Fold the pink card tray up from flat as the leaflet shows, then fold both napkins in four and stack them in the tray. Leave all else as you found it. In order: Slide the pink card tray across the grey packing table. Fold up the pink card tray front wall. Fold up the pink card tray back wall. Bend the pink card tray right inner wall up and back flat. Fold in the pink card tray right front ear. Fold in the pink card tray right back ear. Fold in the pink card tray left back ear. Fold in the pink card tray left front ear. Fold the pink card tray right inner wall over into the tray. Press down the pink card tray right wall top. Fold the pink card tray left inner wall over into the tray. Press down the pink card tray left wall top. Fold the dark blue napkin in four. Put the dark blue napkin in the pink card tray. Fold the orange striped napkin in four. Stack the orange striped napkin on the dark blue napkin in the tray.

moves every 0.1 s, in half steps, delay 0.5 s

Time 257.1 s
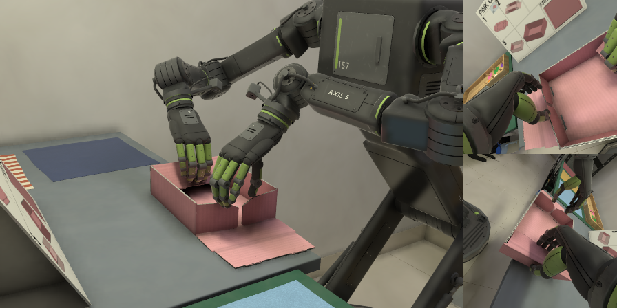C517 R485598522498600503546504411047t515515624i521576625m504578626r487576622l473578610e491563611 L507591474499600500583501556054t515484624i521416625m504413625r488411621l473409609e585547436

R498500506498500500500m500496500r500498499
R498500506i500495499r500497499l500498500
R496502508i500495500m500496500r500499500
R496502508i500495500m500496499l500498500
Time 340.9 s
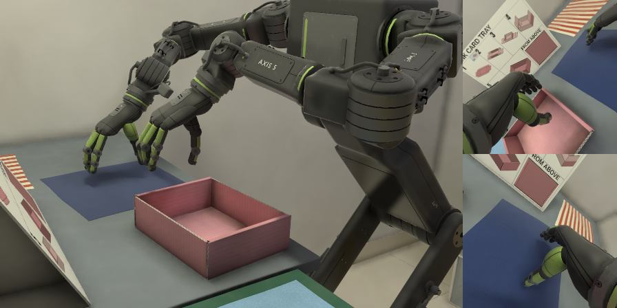C517 R439599536504600494416500446096t515488623i521606624m504606625r487607622l472603603e470537627 L474578481499600505596500528061t515491624i521415625m504415625r487414622l473412610e551538430

L473542543502484502500
L475540543502486502500e469518551
R504498500 L479532535500488502500
L487522522500492502500
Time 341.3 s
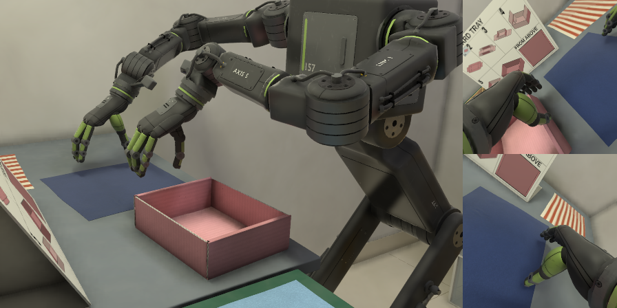C517 R429598550505600492416500446096t515488623i521606624m504606625r487607622l472603603e476533637 L467585493498600506592500540061t515491624i521415625m504415625r487414622l473412610e540543440

L494510512
L500502502
hold
hold
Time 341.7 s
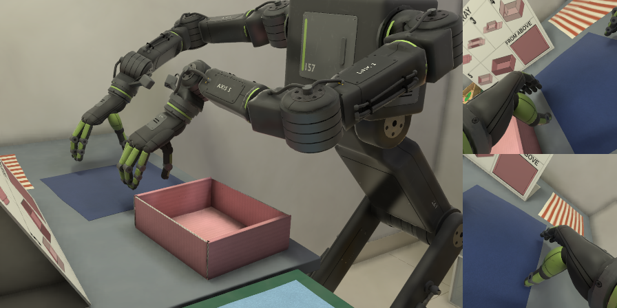C517 R428598551505600492416500446096t515488623i521606624m504606625r487607622l472603603e476533637 L460595502496600507586499551061t515491624i521415625m504415625r487414622l473412610e533549452

hold
hold
hold
L504498496
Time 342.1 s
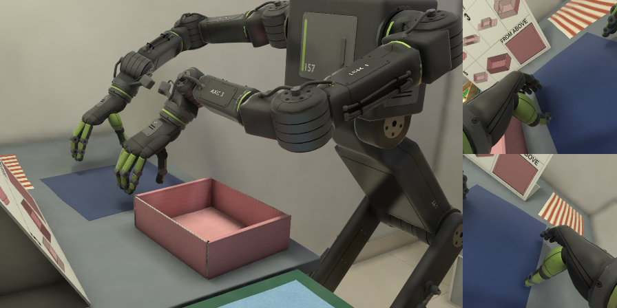C517 R428598551505600492416500446096t515488623i521606624m504606625r487607622l472603603e476533637 L458598505495600507584500554061t515491624i521415625m504415625r487414622l473412610e531550456

hold
hold
L502496500
hold
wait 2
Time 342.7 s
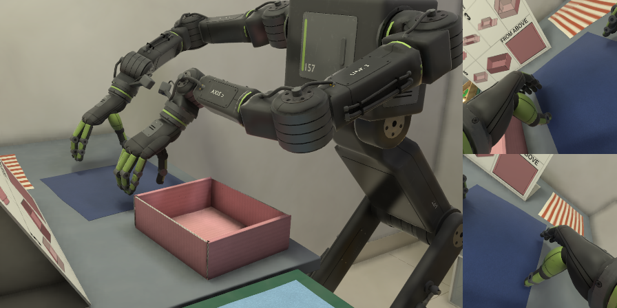C517 R428598551505600492416500446096t515488623i521606624m504606625r487607622l472603603e476533637 L458598505495600507584500554061t515491624i521415625m504415625r487414622l473412610e531550455

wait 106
R500502498500498500500t500512501i500490501m500493500r500493500l500494503 L504504500500496500500
R498508496t500516501i500483501m500488500r500488500l500490505 L504508498
R498510494500496500500t500514501i500485501m500488500r500489500l500490505 L502512498500496500500
R498510494500494500500i500494500m500488500r500489500 L502510496500494500500
R498508494m500499500r500491500l500495502 L504510498
R498508494500496502500t500512500i500493500m500499500r500493500l500496501 L504510498500496502500
R496508494500496502500t500504500i500496500m500495500 L502510498500496502500
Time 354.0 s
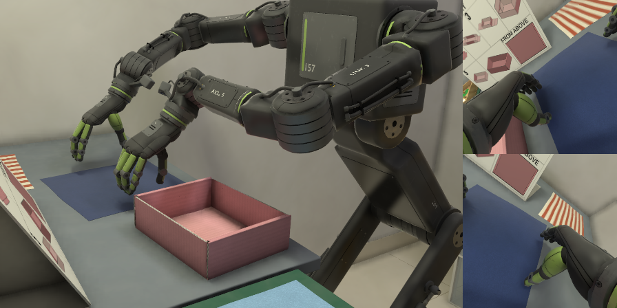C517 R428598551505600492416500445096t515491624i521603625m504604625r487605622l473601604e476533637 L458598505495600507584500555061t515491624i521415625m504415625r487414622l473412610e531551456

R496510496500496500500t500512499i500492500 L502510498500496500500
R500508496500496500500t500497500i500501500m500496500 L502508500500496500500
R500508498m500499500 L504506500
R502506498 L504506498
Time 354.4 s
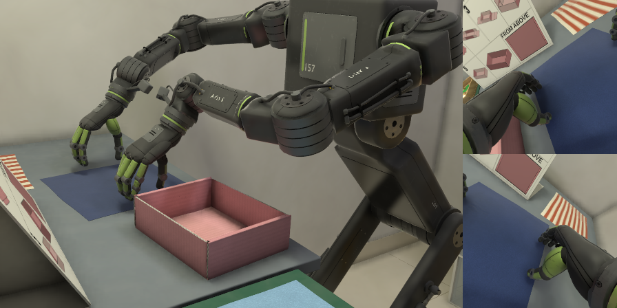C517 R427601550505600492418500443070t515505625i521589625m504590625r487589622l472591609e475534636 L458601504496600507582500557061t515491624i521415625m504415625r487414622l473412610e532552456

R502504498 L502506498
R502504500 L502506498
R502506500 L502504500
R502506500 L504506500
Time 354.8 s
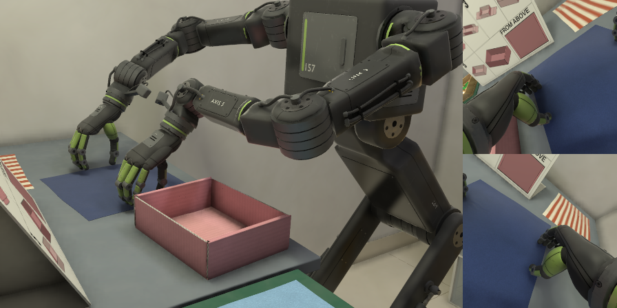C517 R426604549505600493420500440055t515514624i521582625m504586625r487586622l473588609e474535634 L458604504495600507580500560061t515491624i521415625m504415625r487414622l473412610e532554457

R502506500 L504508500
hold
L502508500m500500501
Rm499500501
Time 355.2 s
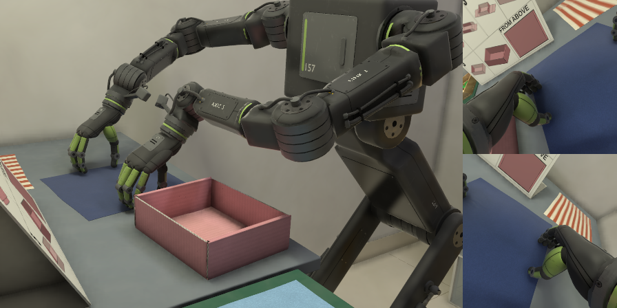C517 R426605549505600493420500440062t515509625i521585625m504586625r487586622l472588609e474536634 L458605504495600507580500560061t515491624i521415625m504415625r487414622l473412610e532555458

Lm500499502
Rt500504500i500495500m500495501r500495500l500495500 Lt500494500i500506500m500504501r500505500l500503500
hold
Ri500495500m500495500r500495500l500496500 Lt500494500i500505500m500505501r500505500l499503499
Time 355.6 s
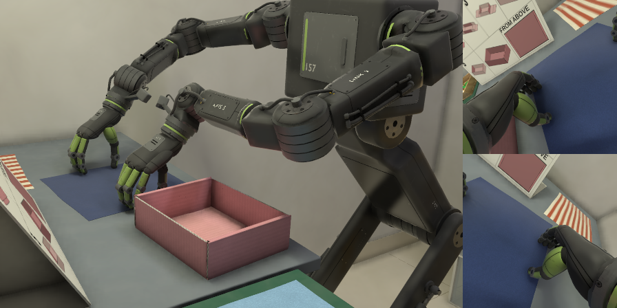C517 R426606549505600492420499440062t515508625i521585625m504585625r487586622l472588609e474536634 L458606504494600506580501560061t515491624i521415625m504415624r487414622l473412610e532555458

Rt500504500i500495500m500495500r500495500l500496500 Lt500495500i500505500r500505500l499503499
Ri500495500m500495500r500495500l500496500 Li500505500m500504500r500505500l500504500
Rt500504499i500495500m500495500r500495500l500496500 Lt500496500i500505500m500504500r500505500l500506500
Rt500504499i500495500m500496500r500495500l500496500 Lt500496500i500505500m500504501r500505500l500506500
Rt499505500i500495500m500496501r500494500l500496500 Li500504500m500504501r500505500l500505500
R504504502t499505500i500495500m500496501r500494500l500496500 Lt500496500i500504500m500504501r500505500l500505500
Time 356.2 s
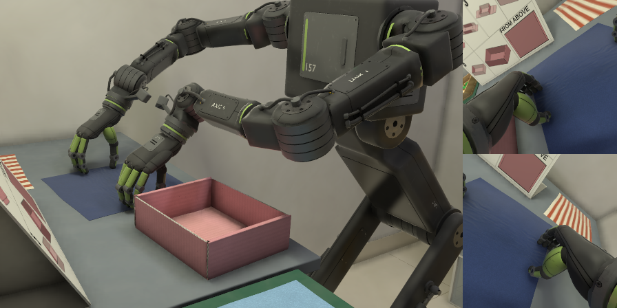C517 R425606549504600492420499440055t515511625i521580625m504581625r487581622l473583609e474536634 L458606504494600506580502560053t515487624i521420625m504418625r487419622l473416610e532555458

Ri500495500m500496501r500494500l500496500 Lt500496500i500504500r500505500l500505500
Rt500505500i500495500m500496500r500494500l500496500 Li500504500m500504501r500505500l500505500
Rt500504500i500495500m500496500r500494500l500495500 Lt500496500i500504500r500505500l500505500
Rt500505500i500495500m500496500r500494500l500495500 Lt500496500i500504500m500503501r500505500l500505500
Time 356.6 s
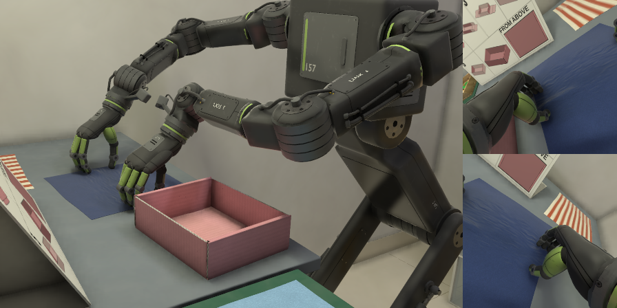C517 R426606549504600492420499440045t516515624i521574625m504576624r487575622l472577609e474536633 L458606504494600506580501560044t515483624i521427625m504422624r487425622l473423609e532555458

Rt500505500i500495500m500496501r500494500l500495500 Lt500496500i500504500m500503501r500505500l500505500
Rt500505500i500495500m500497501r500494500l500494500 Lt500496500i500504500m500503501r500505500l500505500
Rt500505500i500495500m500497501r500494500l500494500 Lt499496500i500505500m500503501r500505500l500505500
Rt500505500i500495500m500496501r500494499l500494500 Lt499496500i500505500m500503501r500505500l500505500
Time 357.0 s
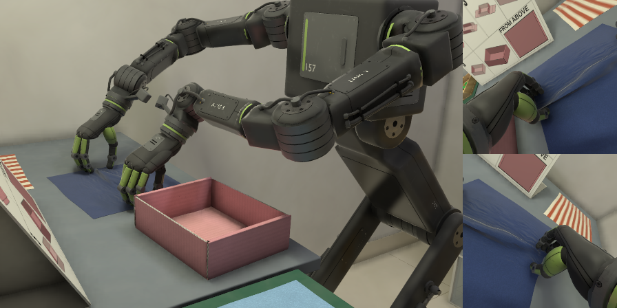C517 R426606549504600492420499440035t515519624i521568625m504571625r487567622l472572609e474536634 L458606504494600506580501560035t515480624i521432625m504427624r488432622l473429609e532555458

Rt500505500i500495500m500496501r500494499l500494500 Lt500496500i500505500m500503501r500505500l500505500
Rt500505500i500495500m500496501r500494500l500494500 Lt500495500i500505500m500503501r500505500l500505500
Rt500505500i500494500m500496501r500495500l501494500 Lt500495500i500505500m500503501r500505500l500505500
Rt500505500i500494500m499496501r500495500l501494500 Lt500495500i500505500m500503501r500505500l500505500
